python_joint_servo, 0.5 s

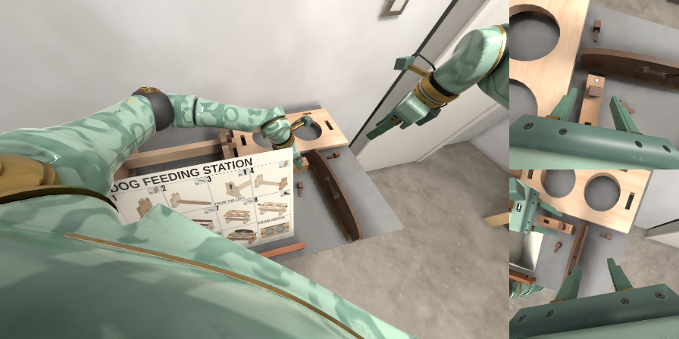R joints 88 29 -75 79 -126 103 -54, 576 -126 241, 9 24 -97, 94 -35 0, 48. L joints 73 32 -90 96 -136 60 2, 517 50 78, 30 -40 -87, -79 -61 1, 60. Torso joints 351. Base. Camera 124 30 573, 48 23 -84, 43 -90 0
right.servo_j([1.544, 0.508, -1.310, 1.372, -2.192, 1.799, -0.935])
right.gripper.move(0.048)
left.servo_j([1.266, 0.554, -1.566, 1.682, -2.379, 1.050, 0.035])
left.gripper.move(0.060)
torso.move(0.351)
base.move(0.000, 0.000, 0.000)

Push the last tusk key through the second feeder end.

left.servo_j([1.244, 0.523, -1.568, 1.633, -2.386, 1.025, 0.031])
base.move(0.000, 0.000, -0.001)
